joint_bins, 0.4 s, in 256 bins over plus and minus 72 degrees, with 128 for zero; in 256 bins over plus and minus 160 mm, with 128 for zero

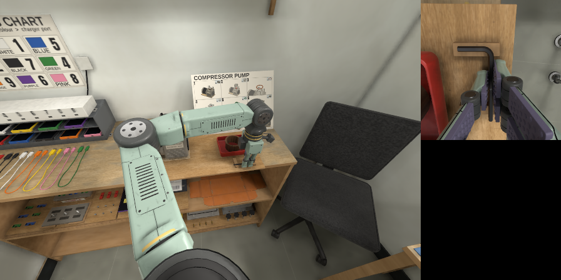R joints -22 96 88 108 84 90 7, 635 -252 28, 0 0 -100, -100 4 0, 5. Torso joints 617. Base. Head -11 42. Camera 238 -16 552, 72 -15 -67, -20 -98 0

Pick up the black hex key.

128 128 127 126 125 129 131 0 128 128 128 128 128 128
